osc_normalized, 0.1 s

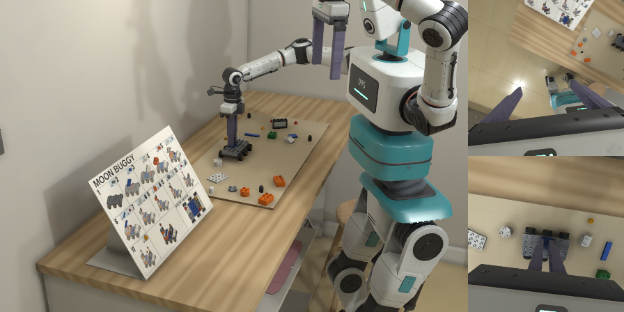R 446 -470 59, 1 0 -100, -54 -84 -1, 13. L 328 175 530, 0 0 -100, 0 -100 0, 128. Base. Camera 818 1492 923, -17 -89 -42, -98 19 0

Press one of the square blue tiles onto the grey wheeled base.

[0.000, 0.000, 0.000, 0.000, 0.000, 0.000, 0.80, 0.000, 0.000, 0.000, 0.000, 0.000, 0.000, -1.00, 0.000, 0.000, 0.000]
